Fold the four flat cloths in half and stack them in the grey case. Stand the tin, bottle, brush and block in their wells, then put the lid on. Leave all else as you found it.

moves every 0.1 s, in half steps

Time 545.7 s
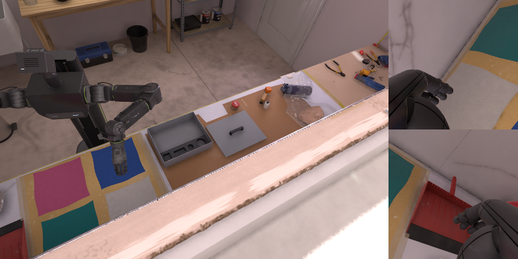C556 R299756339500600500514500401081t513490603i518589604m503590605r489590602l476588586e234716408 L427767373500600500486500599081t513510603i518411604m503410605r489410602l476412586e461732462

R500498502 L500498502
E510499
E534497
E567495
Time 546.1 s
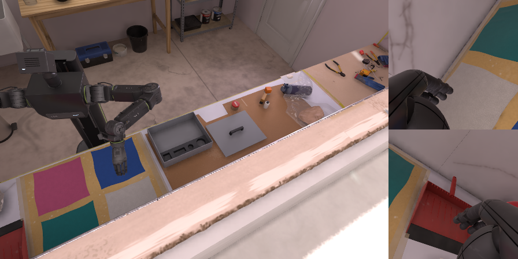C556 R300756339500600500514500401081t513490603i518589604m503590605r489590602l476588586e234716408 L428767373500600500486500599081t513510603i518411604m503410605r489410602l476412586e461732462

E599492
E620490
E624490
E612491
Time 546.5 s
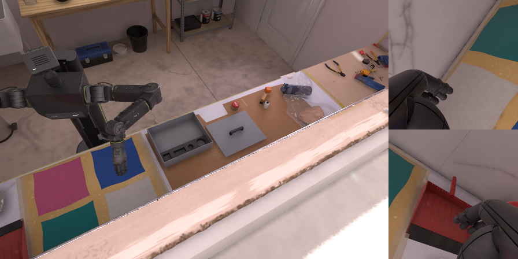C556 R300756339500600500514500401081t513490603i518589604m503590605r489590602l476588586e234716408 L428767373500600500486500599081t513510603i518411604m503410605r489410602l476412586e461732462

R498500503 E585493
hold
hold
hold
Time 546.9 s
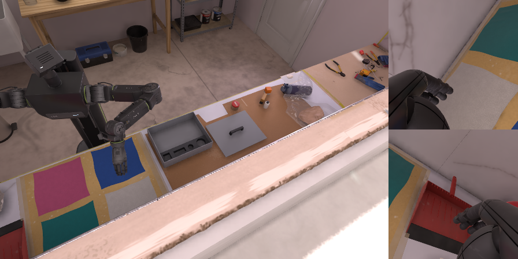C556 R299756340500600500514500401081t513490603i518589604m503590605r489590602l476588586e234716408 L428767373500600500486500599081t513510603i518411604m503410605r489410602l476412586e461732462

hold
hold
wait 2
B499501502
B494508512
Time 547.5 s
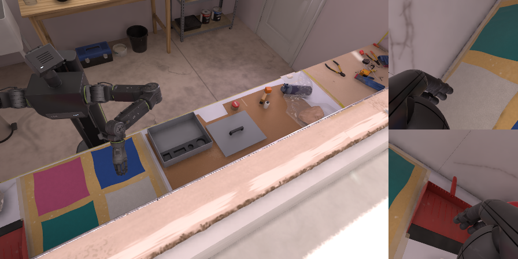C556 R300756340500600500514500401081t513490603i518589604m503590605r489590602l476588586e235716408 L428767374500600500485500599081t513510603i518411604m503410605r489410602l476412586e462732462

B485518528
B475527545
B468534557
B464538563
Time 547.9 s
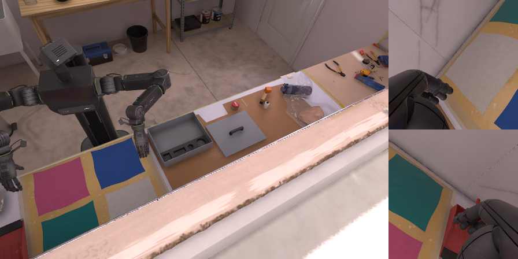C556 R332756350500600500529500404081t513490603i518589604m503590605r489590602l476588586e253716407 L454767402500600500471500596081t513510603i518411604m503410605r489410602l476412586e472733490

B464538564
B467535559
B473529549
B481521535
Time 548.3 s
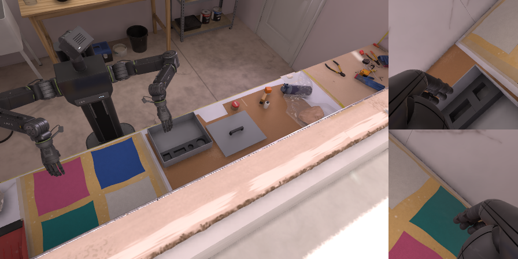C556 R366756368500600500544500410081t513490603i518589604m503590605r489590602l476588586e280716411 L477767440500600500456500590081t513510603i518411604m503410605r489410602l476412586e481732530

B491511518
hold
hold
hold
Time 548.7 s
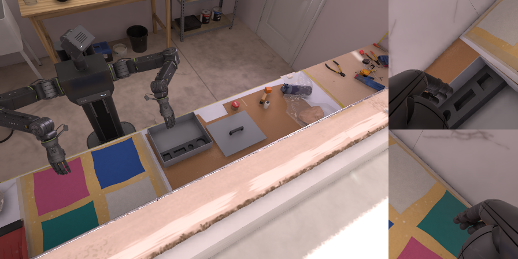C556 R369757368500600501545501411081t513490603i518589604m503590605r489590602l476588586e285716412 L479767442500600501454500589081t513510603i518411604m503410605r489410602l476412586e482732537

hold
hold
hold
hold
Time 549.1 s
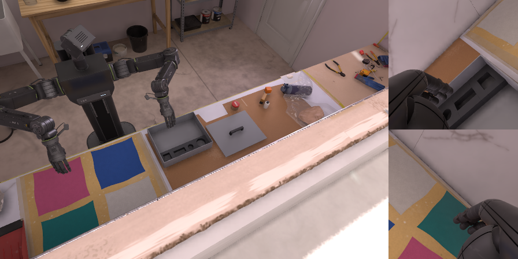C556 R369756370500600500546500411081t513490603i518589604m503590605r489590602l476588586e285716412 L479766443500600500454500589081t513510603i518411604m503410605r489410602l476412586e482732538

hold
hold
hold
hold
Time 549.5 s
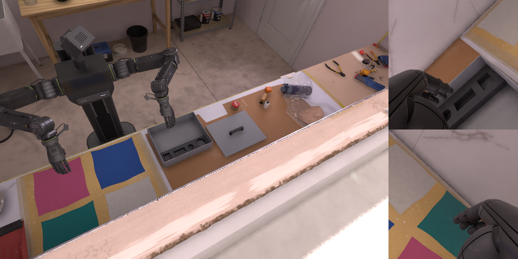C556 R369756369500600500546500411081t513490603i518589604m503590605r489590602l476588586e285716412 L479767443500600500454500589081t513510603i518411604m503410605r489410602l476412586e482732538

E489502
E463505
E429510
E398514
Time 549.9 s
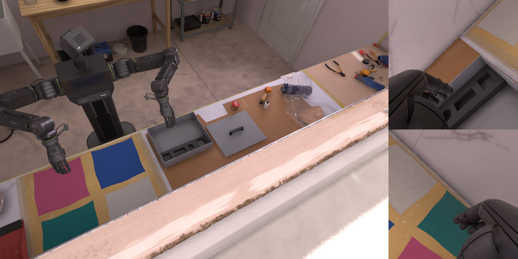C556 R369756369500600500546500411081t513490603i518589604m503590605r489590602l476588586e285716412 L479767443500600500454500589081t513510603i518411604m503410605r489410602l476412586e482732538

E379516
E378516
E394514
E425510
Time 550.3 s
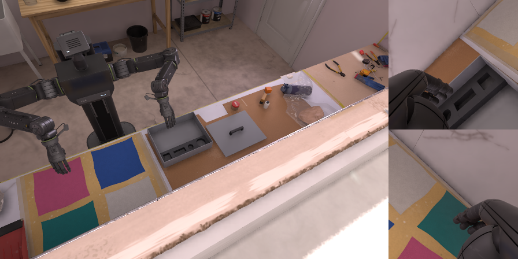C556 R369756369500600500546500411081t513490603i518589604m503590605r489590602l476588586e285716412 L479767443500600500454500589081t513510603i518411604m503410605r489410602l476412586e482732538

hold
hold
hold
hold
hold
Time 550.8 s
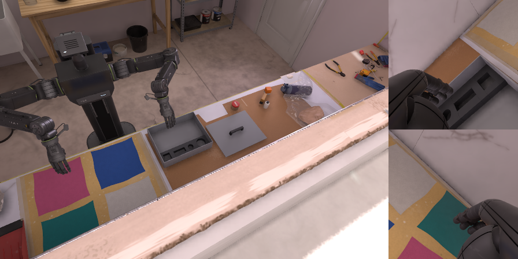C556 R369756369500600500546500411081t513490603i518589604m503590605r489590602l476588586e285716412 L479767443500600500454500589081t513510603i518411604m503410605r489410602l476412586e482732538

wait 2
R504502506m500499500 L488498494r500501500
R508508511501500498500t500502501i500498501m500498500r500498500l500499501 L476500485r500502500l500501501
R515514519501498498500t500507502i500496501 L461500475499502502500t500493502i500504501m500502500
R521520524502498496500t500502501i500498501m500498500 L448502465498502504500t500498501i500502501r500502500
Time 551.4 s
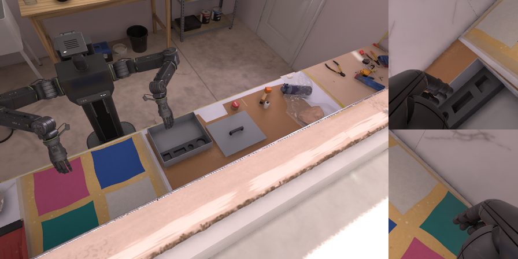C556 R370757371500600501546500411081t513492604i518587605m503588605r490588602l476587586e286716412 L476767441500600500455500589081t513509604i518412605m503411605r490412602l476413586e482731535

R527526530502496496500t500506501i500497501m500498500r500498500l500498501 L435504456t500492502i500504501m500503500r500502500l500501501
R532532534503496495500t500515503i500492502m500495501r500496500l500497502 L425508448497502505500t500499500r500502500
R534538538503496495500t500501500i500498500m500499500l500498501 L418512445497504505500t500497501r500502500l500503501e490458427
R536542539503496495500t500508501i500496501m500496500r500496500l500497502 L416516441497504505500t500487502i500507501m500504500r500504500l500503502
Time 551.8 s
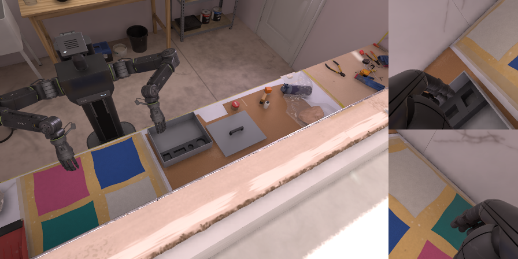C556 R376762376503600502547500412068t513502606i518581607m503584606r490585602l476584588e288717411 L465768432497600499456499590077t513504605i518416606m503414605r490414602l477416588e481725526

R534546538503498495500t500493498i500503499m500499500r500498500l501500500 L418520445495504504500t500499500i500502500m500504500
R534548535503498495500t500498500i500500499r500496500l500497502 L422524446t500493501i500505501r500504500l500502501
R532548534503498495500t500513501i500493501m500496500l500497501e526506489 L426528451497502505500t500507498i500498499m500502500r500502500l500501501
R530550533502496496500t500501499i500499499r500496500l500497502 L430530453497502505500t500502498i500501499m500505500r500504500l500503501
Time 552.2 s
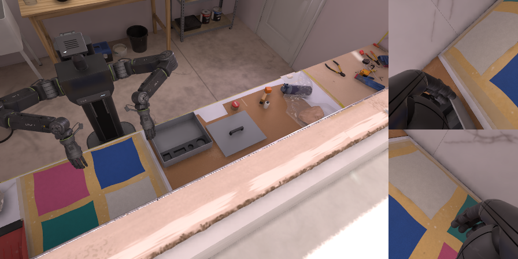C556 R381769381505600503548500413071t513499606i518581606m503583606r490581602l477582589e292718408 L454771424496600498457500590066t513498606i518421606m503417605r490419602l476418589e479720513

R527550530502496496500t500496498i500499499m500496499 L434534457e480488429
R525552526t500494498i500501499m500496500r500496500 L439536462496502503500t500498499i500503499m500505500r500504500l500502501e480492434
R522552523502498496500t500497499i500497500m500496500l500497501 L445540467t500495500i500503500m500502500
R519554519t500501499i500495500m500495500r500496500l500497501 L450542470498502504500t500483500i500509501m500505500r500503500l500501500
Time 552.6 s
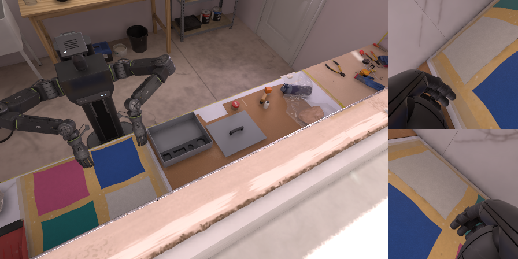C556 R386779386506600504550500413064t513500605i518578606m503577605r490576602l477577591e297720406 L442778416493600497458500591063t513498604i518423605m503423605r490423602l477423591e476719502

R519556516t500503500 L456542473t500497500i500503500m500501500l500501500
R516556513t500505500i500496500m500497500r500497500l500499500 L460544477t501488500i500508500m500505500r500503500l500502501
R512556511i500499500m500499500 L466548483t500504500i500500499m500502500
R511558510t500512500i500495500m500497500r500498500l499500499e527524487 L471552487t500503500i500501500m500502500r500503500l500503500
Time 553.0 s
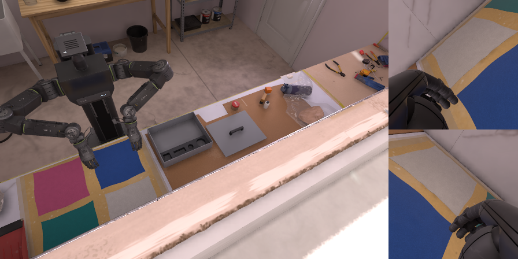C556 R389787388507600504550500414056t513504605i518573606m504573605r490573602l478572592e301724404 L436784412492600497459499591047t513488605i518430605m504427605r490426602l477424591e473721493

R509560509t500501500i500498500m500498500l499502499e524524488 L474558489i500498500m500501500l500502500
R510558507t500504500i500498500m500498500r500498500l499501499 L478566491t500501500i500501500m500502500r500503500l499500500
R506554505t500499500l499502499 L483568494i500501500r500502500l500501500e493530465
R504546505l499503499 L488562496t500499500m500502500
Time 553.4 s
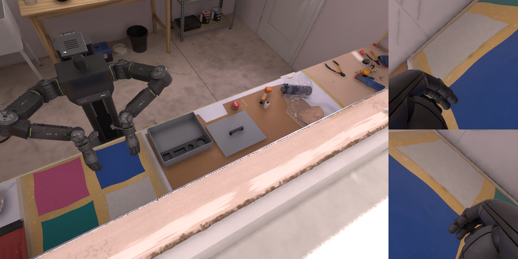C556 R391797389507600505550500414049t513509605i518570606m504571605r490571602l478570593e304728402 L432794410492600497459499591051t513492605i518430605m504429605r490429602l476426592e472725487

R503536504m500499500l500502499 L491550500t500494500i500503500
R500528504l499503499 L495538502t500499500i500501500
L496522503
Li500499500
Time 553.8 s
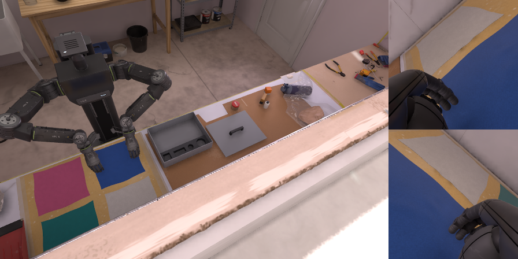C556 R391803389507600505550500414048t513509605i518570606m504570605r490570602l478569593e306731401 L430803409492600497459499591046t513489605i518432605m504430605r490430602l477428592e472729484

hold
R499500502 L499500502
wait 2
R499502502 L499502502
R499506502 L499506502
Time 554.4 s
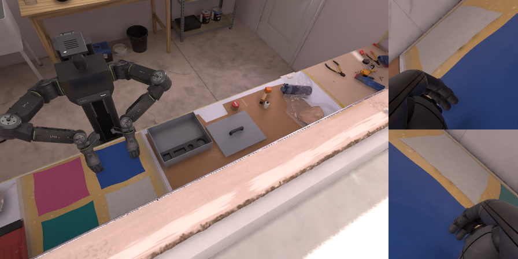C556 R391804389507600504550500414048t513509605i518570606m504570605r490570602l477569593e306731401 L430804409492600497459500591048t513491605i518431605m504430605r490430602l477428592e472729484

R500510500 L500510500
R500514500 L500514500
R501516498 L501516498
R501516498 L501516498
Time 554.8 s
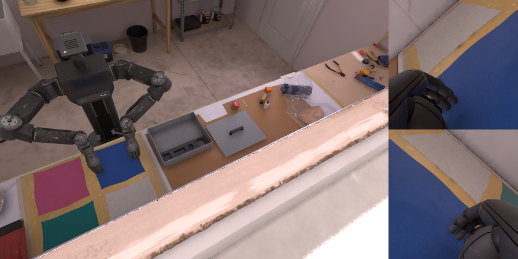C556 R391806389507600505550500414048t513509605i518570606m504570605r490570602l477569593e306733400 L430806409492600497459499591048t513491605i518431605m504430605r490430602l477428592e472731483

R501514498 L501514498
R500510500 L500512500
hold
R499502502 L499504502
